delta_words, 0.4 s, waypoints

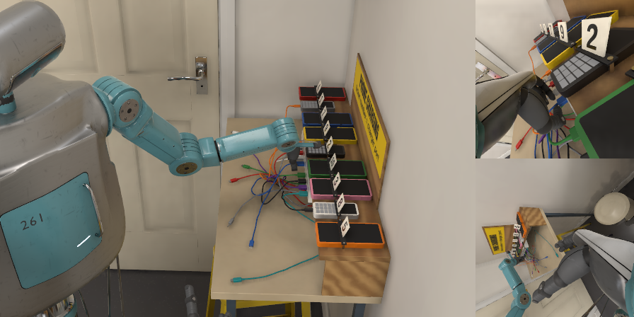R -54 871 771, 8 -21 98, 58 80 12, 96, tips 15 -12 123, 21 106 124, 4 106 125. L 177 993 1433, 15 99 5, -2 5 -100, 8, tips 18 -31 107, 18 -64 108, 6 -44 73. Base. Camera 1072, 0 56 83, 100 0 0

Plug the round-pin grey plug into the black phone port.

R right 0t500500500 L left 56 up 34 away 1 tipnear 4 cw 9 tipright 9 close 2t500498500i500502500m500500501 B500500500
